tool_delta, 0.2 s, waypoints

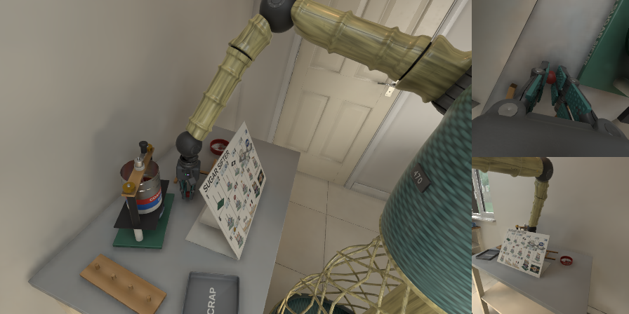R -94 689 633, 0 100 0, -100 0 -3, 15. Base. Camera 720, 8 61 79, 99 -14 0

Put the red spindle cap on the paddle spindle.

R501501466500500500485 B500500500
